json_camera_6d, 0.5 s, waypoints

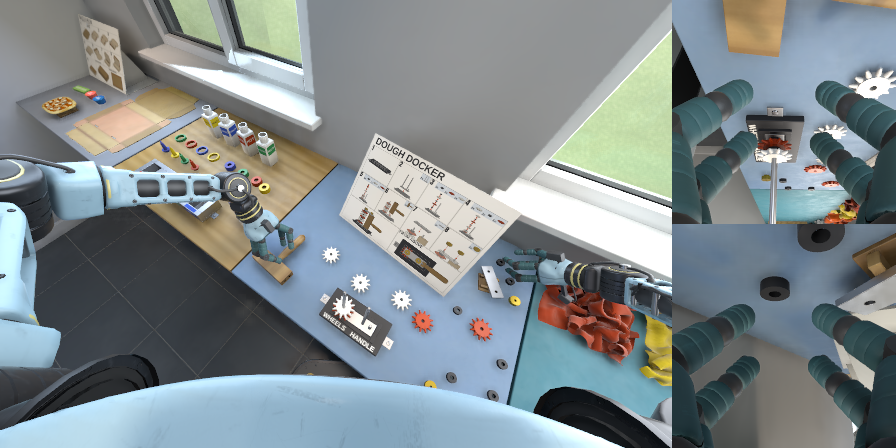R 536 113 704, -32 -7 95, -88 38 -27, 32, tips 19 -24 131, 19 24 131, -19 24 131, -19 -24 131. L -156 74 656, 35 71 62, 55 -69 47, 35, tips 18 26 131, 19 -26 131, -19 -25 131, -19 25 131. Base. Camera 703, 0 -56 -83
{"right": {"position": [0.536, 0.113, 0.704], "rotation": [0.342, 0.921, 0.185, -0.884, 0.382, -0.268], "gripper": 0.032, "thumb": [0.019, -0.024, 0.131], "index": [0.019, 0.024, 0.131], "middle": [-0.019, 0.024, 0.131], "ring": [-0.019, -0.024, 0.131]}, "left": {"position": [-0.156, 0.074, 0.656], "rotation": [-0.756, -0.176, 0.631, 0.554, -0.686, 0.472], "gripper": 0.035, "thumb": [0.018, 0.026, 0.131], "index": [0.019, -0.026, 0.131], "middle": [-0.019, -0.025, 0.131], "ring": [-0.019, 0.025, 0.131]}, "base": [0.000, 0.000, 0.000]}

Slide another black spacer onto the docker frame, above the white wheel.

{"right": {"position": [0.528, 0.106, 0.743], "rotation": [0.251, 0.897, 0.365, -0.904, 0.352, -0.243], "gripper": 0.032, "thumb": [0.019, -0.024, 0.131], "index": [0.019, 0.025, 0.131], "middle": [-0.019, 0.024, 0.131], "ring": [-0.019, -0.024, 0.131]}, "left": {"position": [-0.156, 0.074, 0.655], "rotation": [-0.755, -0.175, 0.632, 0.554, -0.686, 0.472], "gripper": 0.035, "thumb": [0.018, 0.026, 0.131], "index": [0.019, -0.026, 0.131], "middle": [-0.019, -0.025, 0.131], "ring": [-0.019, 0.026, 0.132]}, "base": [0.000, 0.000, 0.000]}
